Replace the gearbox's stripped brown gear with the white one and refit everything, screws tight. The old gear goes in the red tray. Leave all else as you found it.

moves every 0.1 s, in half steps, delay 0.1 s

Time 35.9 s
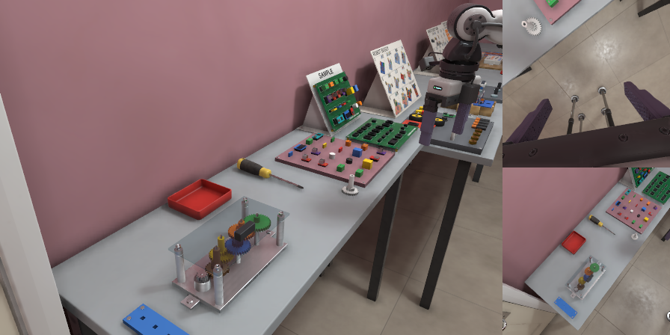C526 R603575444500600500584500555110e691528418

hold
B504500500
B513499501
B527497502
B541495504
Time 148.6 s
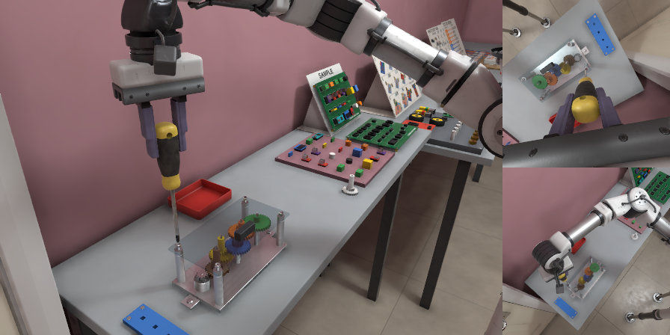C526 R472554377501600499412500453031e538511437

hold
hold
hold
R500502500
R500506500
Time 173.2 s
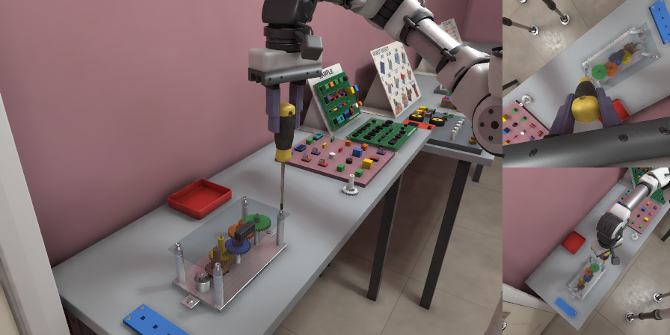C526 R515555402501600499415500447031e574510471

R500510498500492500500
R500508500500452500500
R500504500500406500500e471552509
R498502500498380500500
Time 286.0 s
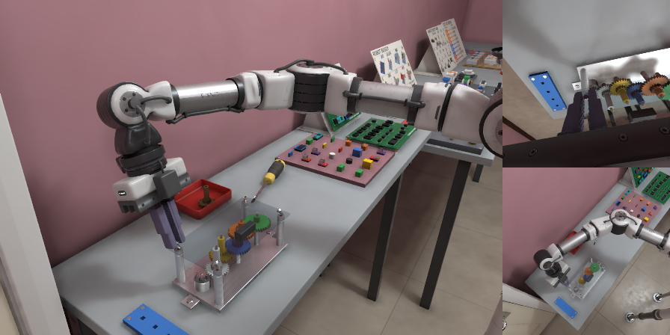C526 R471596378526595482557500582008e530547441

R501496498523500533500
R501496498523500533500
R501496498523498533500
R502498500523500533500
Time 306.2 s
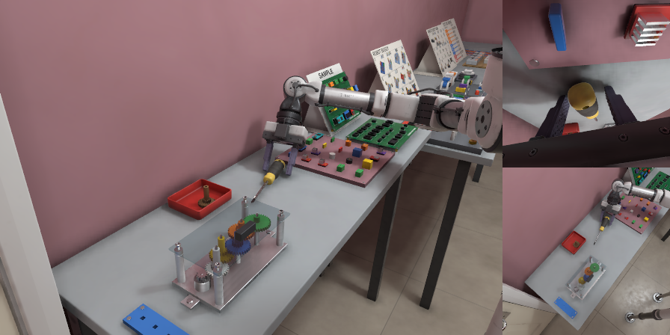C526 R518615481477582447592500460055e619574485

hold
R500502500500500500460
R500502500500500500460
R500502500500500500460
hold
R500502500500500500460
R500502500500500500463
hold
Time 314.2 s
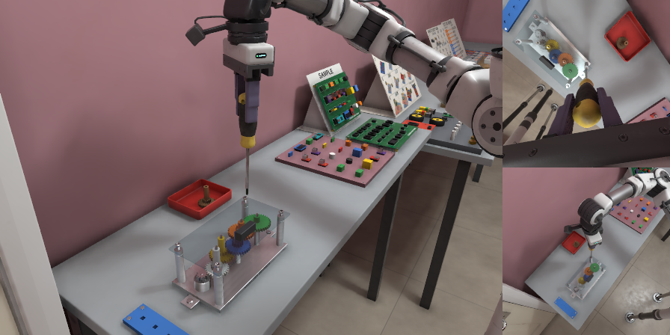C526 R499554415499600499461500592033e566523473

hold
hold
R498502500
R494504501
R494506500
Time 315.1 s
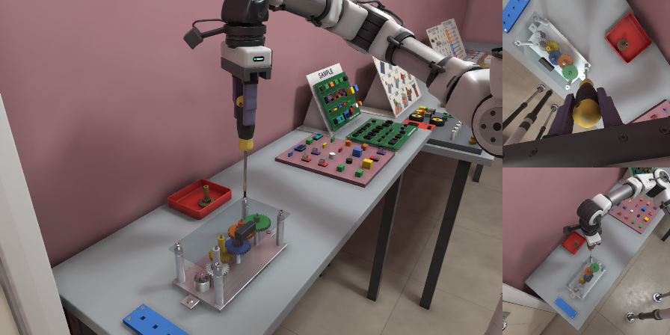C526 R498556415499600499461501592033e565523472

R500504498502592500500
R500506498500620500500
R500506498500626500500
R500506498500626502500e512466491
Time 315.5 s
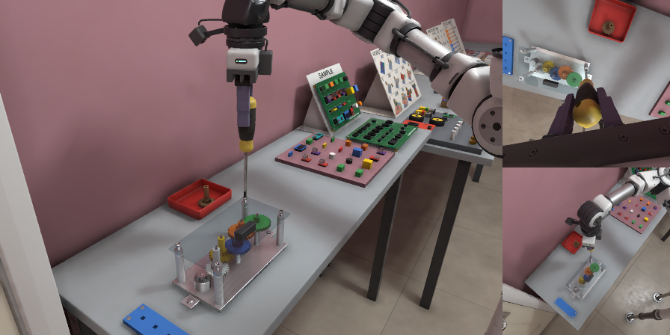C526 R499556414498600500510500599033e567518472

R498506499500626500500e502482493
R498504500500626500500e499492496
R498504500500626500500e497498497
R498504499500626502500e497498497
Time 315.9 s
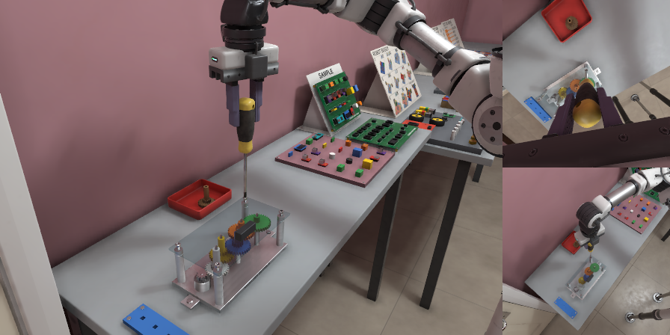C526 R498556414500600502588500548033e569513470

R498504499502626501500e495498497
R496504501502626501500e498498499
R497504503500628502500e500500500
R497504503500628502500e499508502
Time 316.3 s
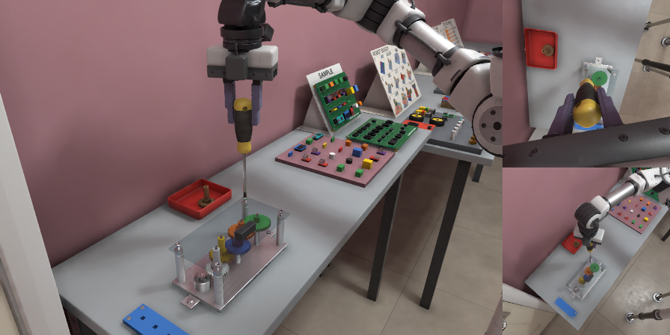C526 R498556414501600502593499464033e568512469

R499504502502626501500e500500500
R499504502502626501500e499506502
R499504502502626501500e504496501
R499504504502626501500e503502503
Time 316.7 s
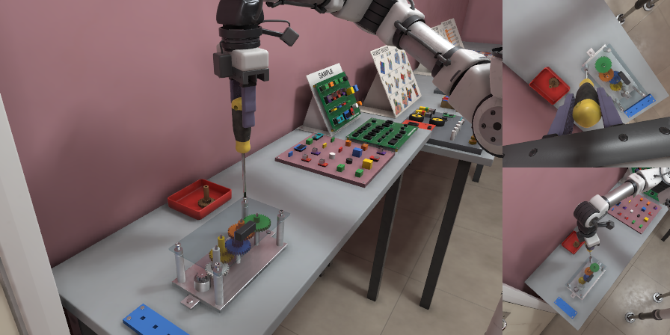C526 R498556414502600500533500406033e568512469

R499504504502626500500e507496502
R500504502502628500500e503508505
R500504502502628500500e505502503
R500504502502626500500e503506505
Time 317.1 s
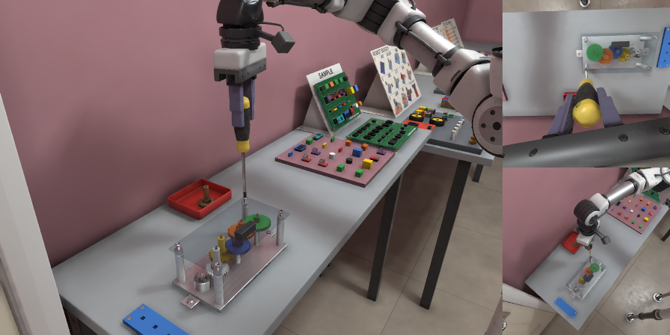C526 R498556414502600499459499409033e568512470

R500504502502626500500e507498502
R502504501502626500500e505500503
R502504501502626500500e505504505
R502504501502626500500e505500503
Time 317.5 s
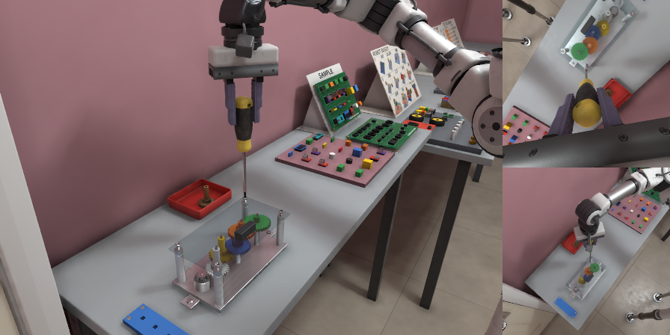C526 R498556415500600498402500482033e570513470

R502504500502618500500
R502504500500578500500
R502504500500534500500
hold
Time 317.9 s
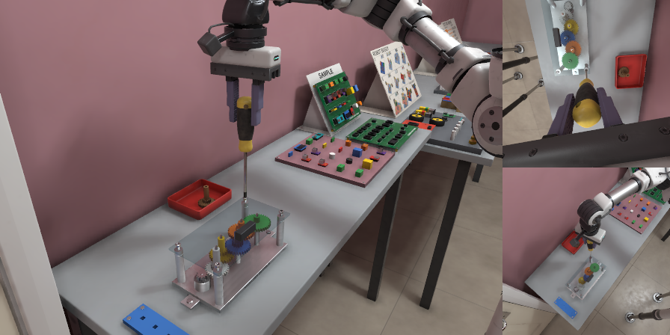C526 R499556415498600498411499547033e572510470

hold
R500496500500494498500
R498490500500482498500
R498488500500442498500
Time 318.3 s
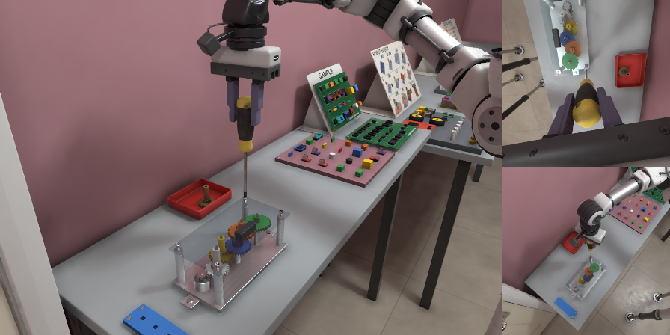C526 R499556415499600498412499547033e572509470

R500492500500402500500e478540510
R498498500500380500500e474552511
R498500500500376500500
R498500499500374500500
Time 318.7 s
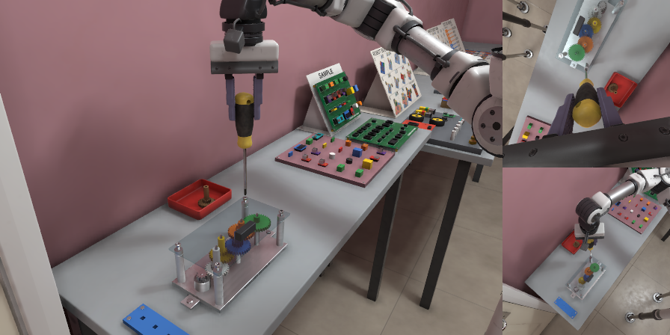C526 R498555415500600498402500482033e568516471

R500498498498374500500e487514499
R500500498498374499500e491506498
R498500500500374500500e499492496
R500500498500374500500e495500497
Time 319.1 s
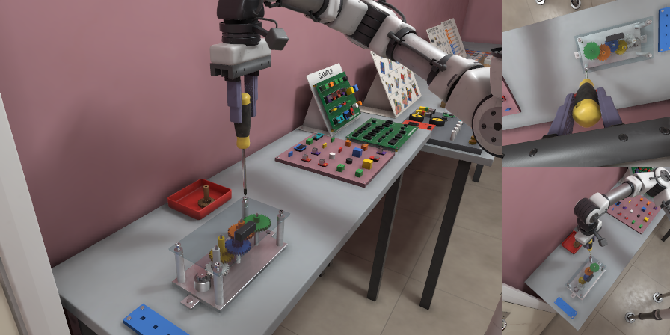C526 R498554415502600499441500419033e565520471

R500498500500374500500e499492496
R500500498498374500500e496502499
R500500500498374500500e501494498
R501500498498374500500
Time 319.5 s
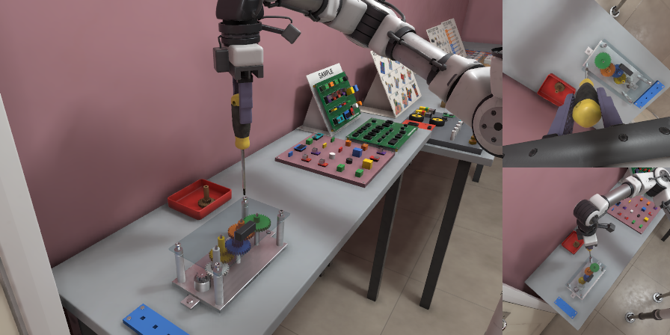C526 R498555414502600501535500406033e564520471

R502498500500374500500e502496500
R500500498500374500500e498502500
R500500500500374500500e506488499
R502500500498374499500
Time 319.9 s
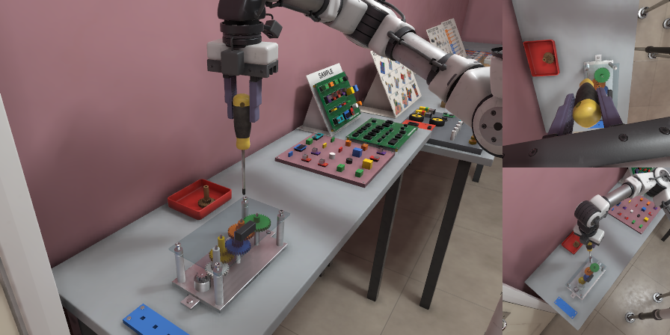C526 R498555414500600502594500466033e564520471

R502498501500374498500e505500503
R502500500500374498500e503502503
R502500500500374500500e507494502
R502500500498374500500e505504505
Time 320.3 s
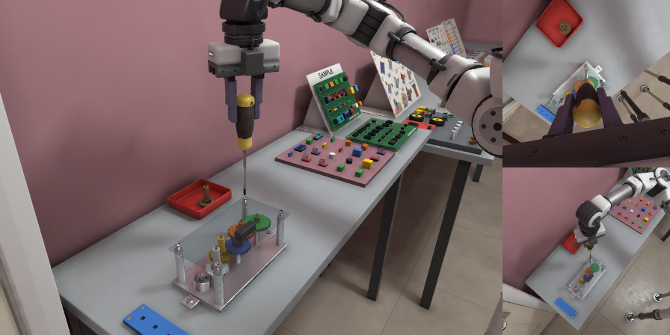C526 R498555414499600502587500550033e565520471

R500500502498382500500e505504505
R500500500500422500500
hold
R500500500500494500500
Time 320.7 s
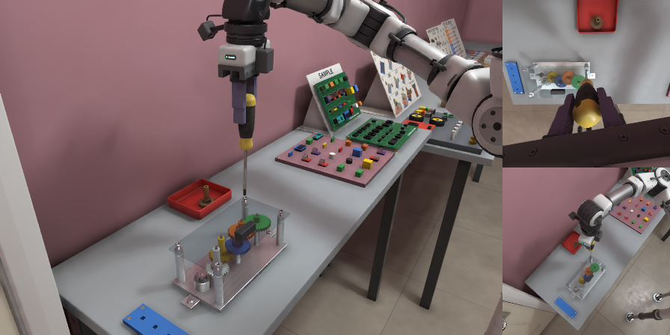C526 R499555414498600501538500593033e566521472

hold
R500498500
R500500500
R500504500
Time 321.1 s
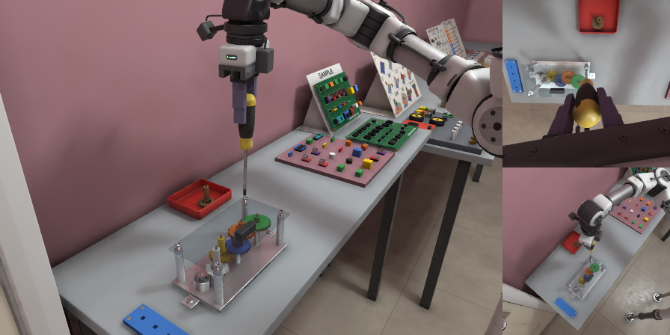C526 R499554414498600500537500593033e566521472

R500510500
R500512500
R500510500500526500500
R500506498500572500500e511470495
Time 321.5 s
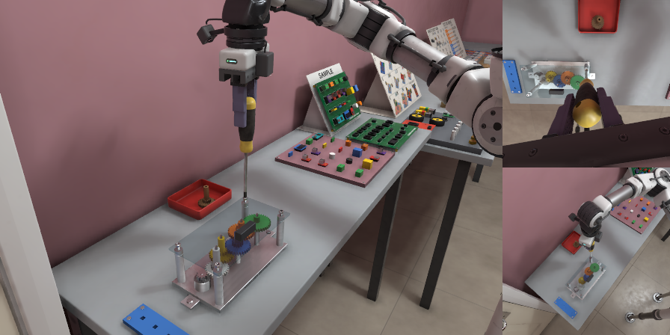C526 R499556414498600501538500593033e566522472

R498504499500610500500
R498504499500626500500
R498504500500628500500
R498504500500628502500e504482493
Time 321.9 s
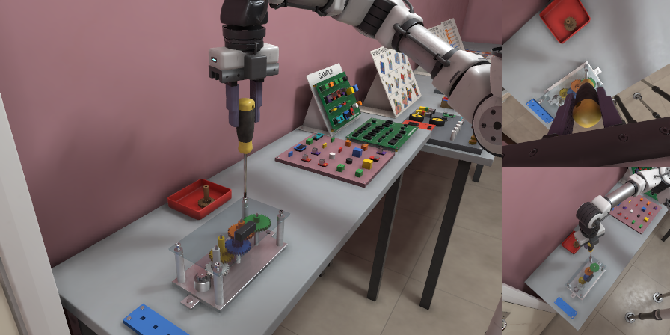C526 R498556414500600502590500544033e568515470

R498504500502628501500e495502497
R498504500502628501500e494506500
R498504500500628502500e498502499
R499504502500630502500e502498500
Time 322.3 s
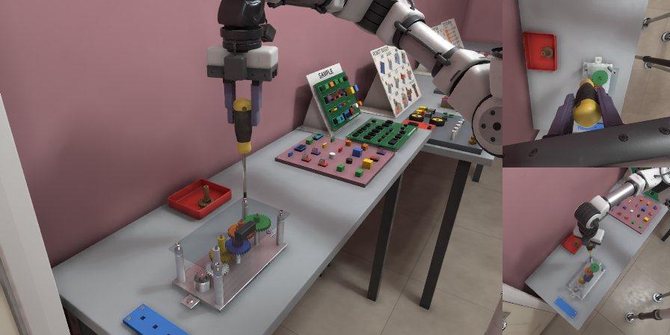C526 R498556414501600502591500459033e568512469

R499504502502630500500e500500500
R499504502502628500500e502498501
R499504502502628501500e499506502
R500504502502628501500e505502503
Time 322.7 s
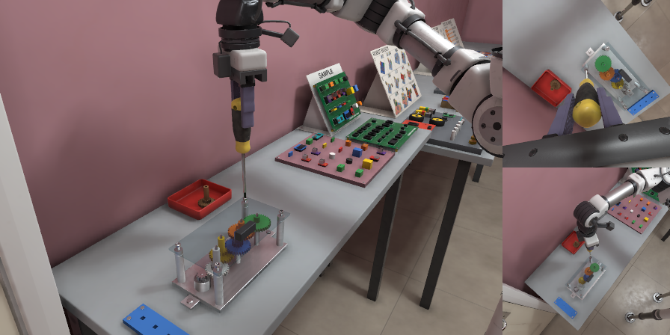C526 R498556414502600500527500404033e568512469

R499504502502628500500e501508506
R500504502502628500500e507496502
R500504502502628500500e505502505
R502504501502628501500e507500504
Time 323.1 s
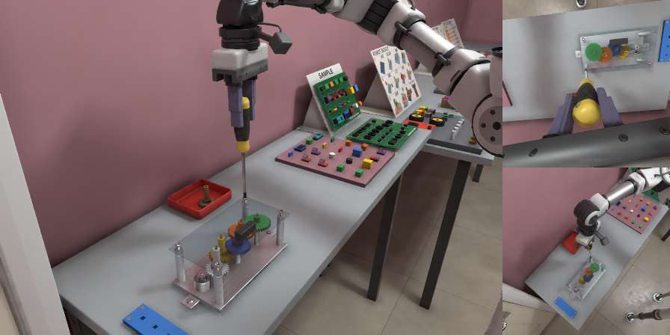C526 R498556414502600498443500418033e568513470

R502504501502628500500e505504505
R502504501502630500500e505506505
R502504501502630500500e507498502
R502504501502628500500
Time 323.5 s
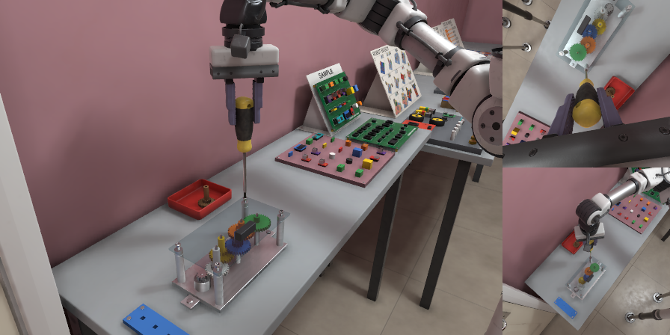C526 R498556415500600498400500492033e570513471

R502500501500598500500
R500492500
R498488500501482498500
R498488500501424498500e479530505
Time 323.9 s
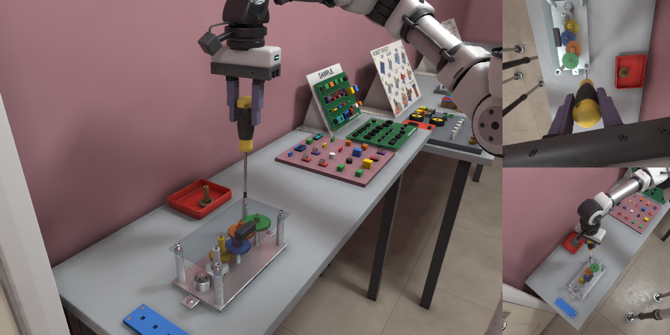C526 R499556415499600498410500544033e573508470

R500496500500388500500e476548512
R498500500498376500500
R498500500498374500500e483532504
R498498499500374500500
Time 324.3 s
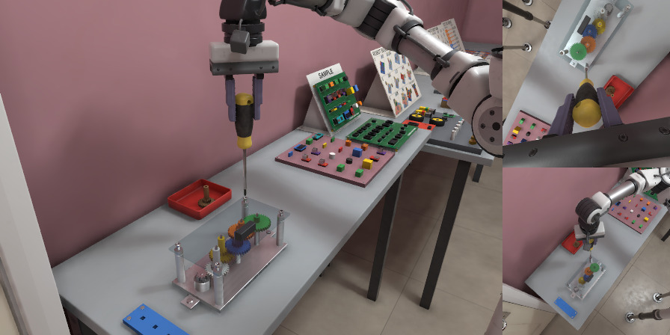C526 R498555415500600498402500481033e568516471

R500498498500374500500
R500500498500374500500e489512499
R500502498500374500500e493504498
R500500498500374500500e499492496
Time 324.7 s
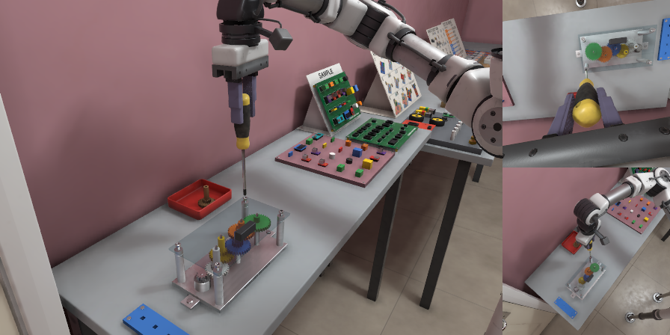C526 R498555415502600499461500408033e565520471

R500500498498374499500
R500498500498374499500e500496498
R500500500498374500500e498502500
R502498500500374500500e506488499
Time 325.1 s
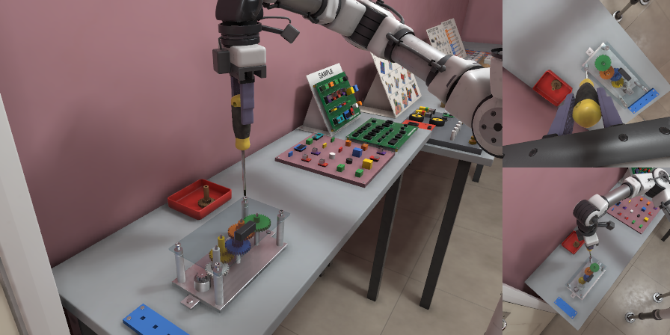C526 R498555414502600501545500411033e564521471

R501500498500374500500e500502500
R500500500500374500500e506492500
R500500500498374500500
R502498500498374499500e505498503
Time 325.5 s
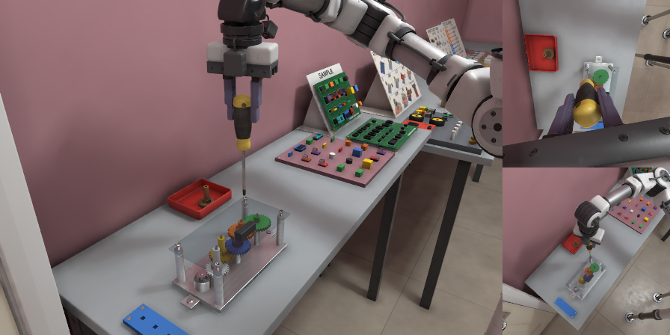C526 R498555414500600502597500477033e564520470

R501500498498374499500e503504503
R502500500500374500500e509492502
R502500500500374500500e503504503
R502500501500374500500e507496502
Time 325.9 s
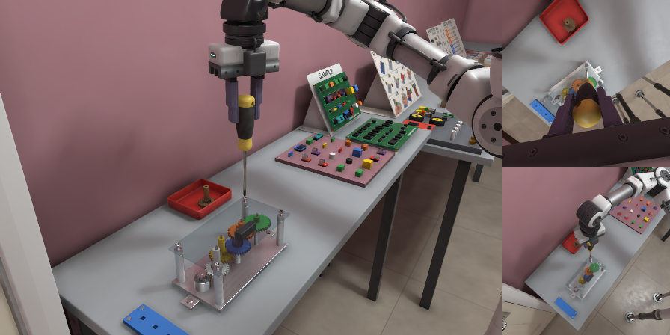C526 R498555414499600502581500559033e565520471

R500500500500400500500e507496502
R500500502500446500500
hold
hold
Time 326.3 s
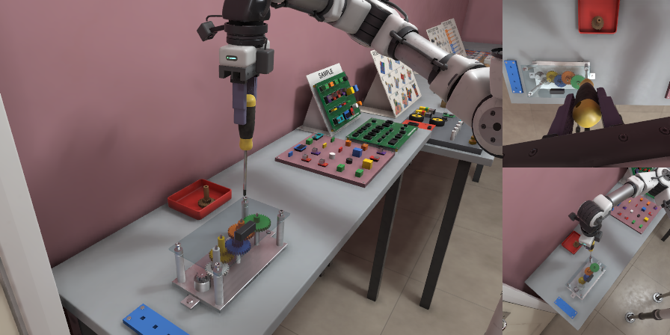C526 R499555414498600501537500593033e566520472

hold
R500502498500500500500
R500506498
R500510498
R500512500500508500500
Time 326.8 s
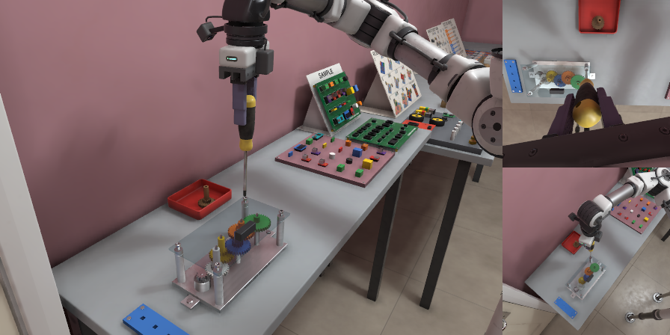C526 R499555414498600501537500593033e566520472

R500508500500548500500
R498504500500594500500
R498504500500622500500
R498504500500628500500
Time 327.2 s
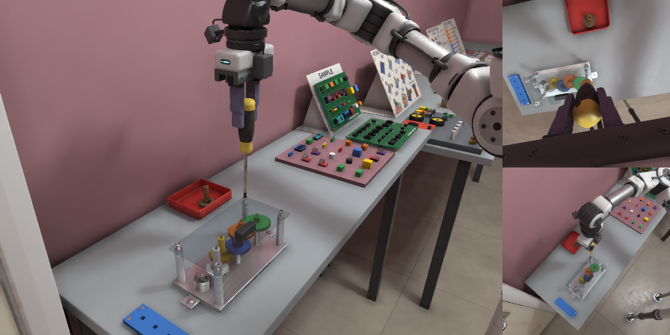C526 R499556414498600501563500578033e567517471

R498504500500628502500e504480493
R498504500502628500500e495500497
R498504500502628500500e496502499
R498504500500628502500e498500499
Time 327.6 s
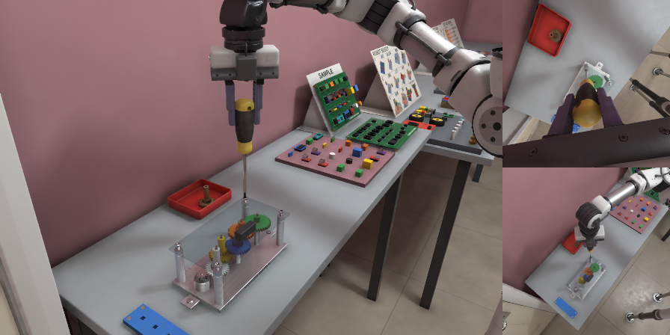C526 R498556414500600502600500502033e568513470

R498504500500628502500e502496500
R498504500500628500500e498502500
R498504500502630500500e502498500
R499504502502630501500e499508502
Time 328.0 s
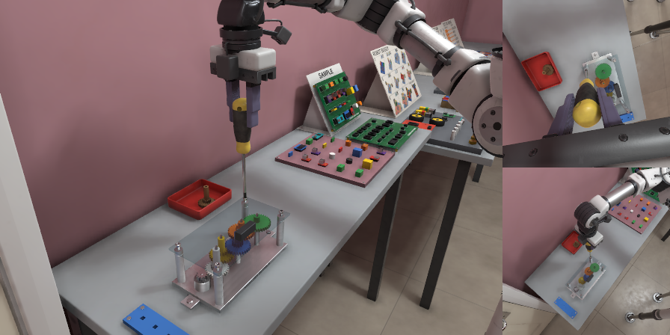C526 R498556414502600501565500424033e568512469

R499504502500628502500e505500503
R499504502500628500500e503504505
R500504502502628500500e507498502
R500504502502628500500e503506505
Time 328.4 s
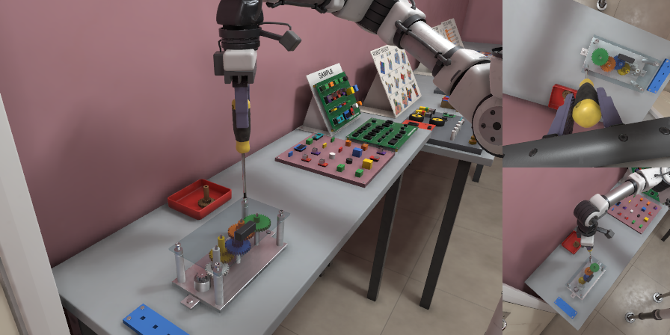C526 R498556415502600499483499401033e568512470

R500504502502628501500e505504505
R500504502502628500500e505504505
R500504502502628500500e503508505
R502504501502628500500e507498502
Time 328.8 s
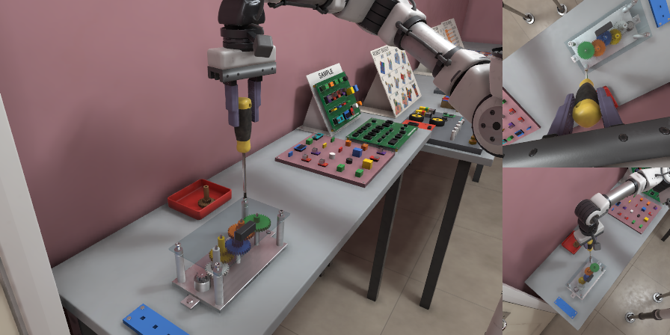C526 R498557415501600498413500450033e569513470

R502504501502628500500e509492502
R502502500502620500500e508492500
R500496500502574500500
R500490500502516500500
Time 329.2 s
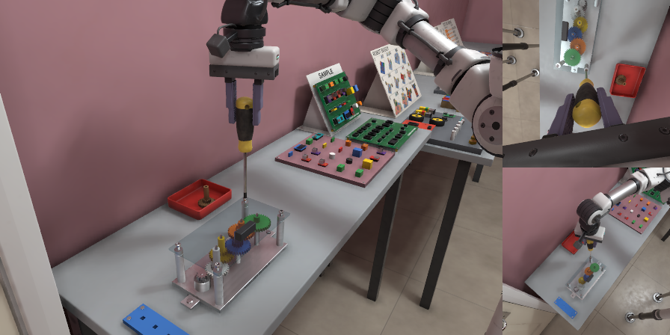C526 R499557415499600498406500533033e571512471

R500488500500450500500
R500492500500404500500
R498498500500380500500
R496500501500374500500
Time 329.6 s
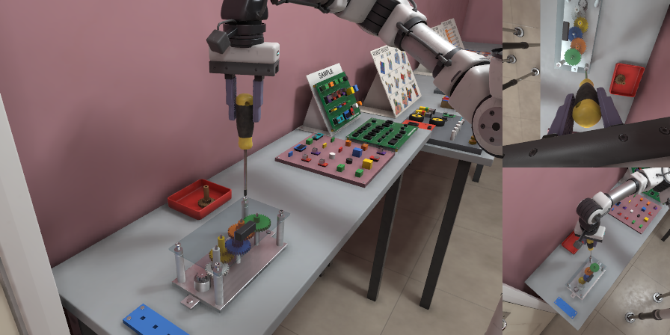C526 R499555415500600498401500513033e569514471

R498500499498374500500
R498500499498374500500e489512499
R500500498500374500500
R500498498500374500500e497490495
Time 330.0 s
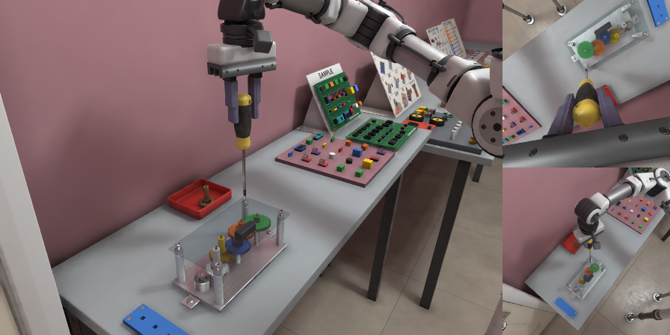C526 R498555415501600498426500433033e565521472

R500500498500374500500
R500498500500374500500e501488496
R500500500500374500500e498500499
R500498500500374500500e503486497
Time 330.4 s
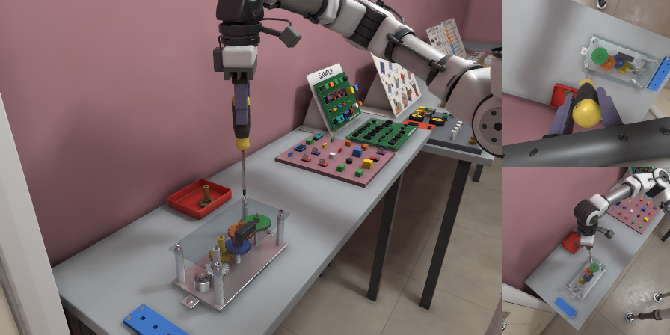C526 R498555414502600500503500400033e564521471

R500500498498374499500e498502500
R501500498498374499500e502498500
R502500500498374499500e500506502
R502500500500374500500e504496501
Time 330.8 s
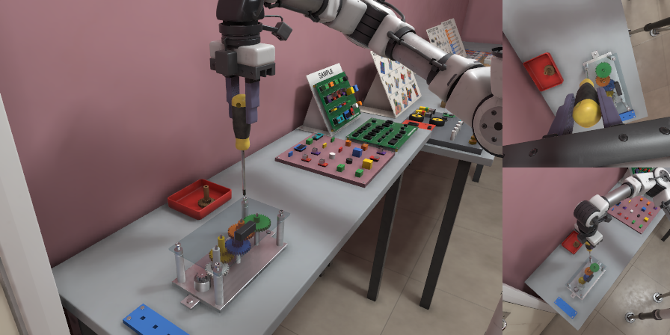C526 R498555414501600501578500438033e564520471

R502498500500374500500e502500501
R502500500500374500500e501506504
R500500500498374500500e503504503
R500500500498374499500e505500503
